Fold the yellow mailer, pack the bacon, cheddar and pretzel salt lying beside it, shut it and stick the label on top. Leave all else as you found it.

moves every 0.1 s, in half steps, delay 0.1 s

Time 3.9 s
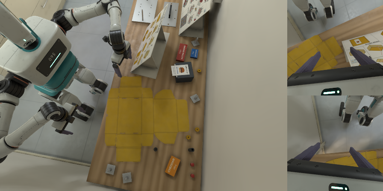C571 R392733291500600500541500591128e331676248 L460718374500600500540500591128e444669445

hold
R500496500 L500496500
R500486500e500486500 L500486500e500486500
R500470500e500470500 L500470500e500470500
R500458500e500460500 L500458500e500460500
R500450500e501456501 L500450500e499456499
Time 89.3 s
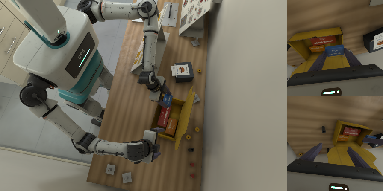C571 R511716263541589519519472594109e423699260 L523731320544589487529499596074e497642401

L501574462
L517582483
R500500500 L519578494
L510558499
L504532502
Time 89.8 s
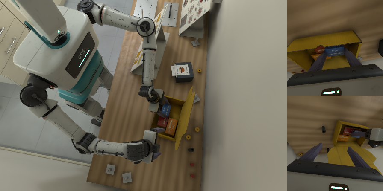C571 R511716263541589519519472594109e423699260 L524751312544589486530500595074e494656389

L501512501
hold
hold
R500500500500500500509 L501500501500500500510
L501500501500500500509
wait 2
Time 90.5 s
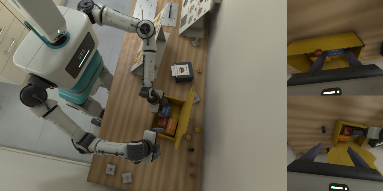C571 R511716263541589519519472594109e423699260 L524754313544588485531500595080e494659389

hold
hold
L500496500
L499472501
L496442504e506458510
L485420508e505438514
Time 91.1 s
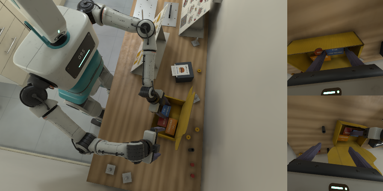C571 R511717263541589519519472594118e423699260 L524751313544588485531500595083e494657389

R499498501497498500500 L475414514
R503486513480482496500 L483426532497502500500
R510470526459464490500 L500438551492506499500
R512464535450456488500 L518454575484510500500
R512460535450456488500 L531466590479512500500e508482648
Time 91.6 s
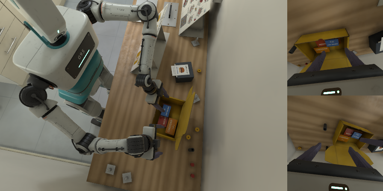C571 R512713266542590510505486599118e424697259 L521731320545587481533503594083e497642401

R512460535450456488500 L536464583482518497500e494484641
R512460535450454488500 L539454565488524492500e483484619
R512460535450454488500 L540440539497532487500e478476587
R515460535450456488500 L543426515503540482500e478470554
R516458536450456488500 L545418500507544478500e481466536
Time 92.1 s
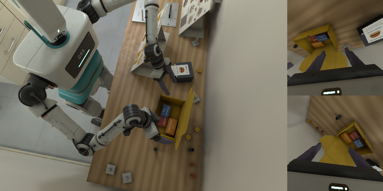C571 R516702276553584487464536586118e427691258 L531718339543581460552513584083e495637436

R515458538451456490500 L543418494508546476500e483466523
R515460538453456489500 L527446495505530485500
R516462536453456489500 L510480499
R525476528459464490500
R534494518471474494500
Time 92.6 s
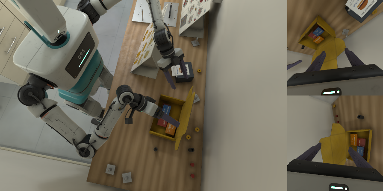C571 R520691286569568475443573538118e430684255 L539702338541577451576501565083e492631441

R545518503483484496500
R554538489
R558550481
R558548481
R538532488
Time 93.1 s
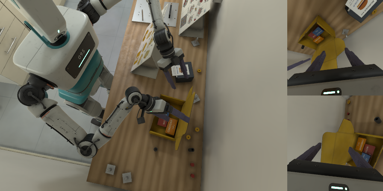C571 R533697286575562475441579519118e431684257 L539702338541577451576500565083e492631441

R510528496
R499526499502500506500
hold
L501502499
hold
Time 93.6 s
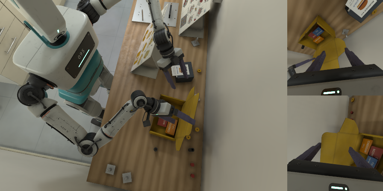C571 R538698284577558475445581518120e431685258 L539702338541577451576500565083e492631441

R496524501502500509460 L501502499500502500505
R496524501501500504460
R496526501500500500460 L503500500
R496524501500500497500
R496526501500500497460
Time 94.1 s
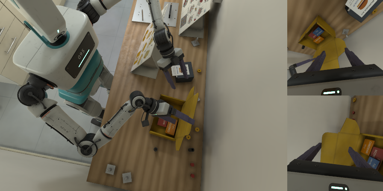C571 R539697284581553474450585516106e430687257 L539702338541577450577500564087e492631442

R493544501500500503460
R496556501501500507460
R496572501504500510460
R499570499501500501465
R500584497495500488500
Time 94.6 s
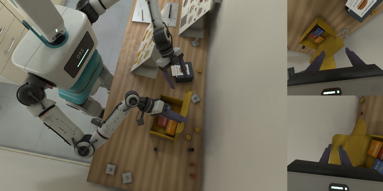C571 R537692285587540472462592513023e427689256 L538701339541576450577500564088e492631442

R507550496489502470500
R497524500489502464500
R496516498490500461500
R500518497488500460500
R500520497488500460500
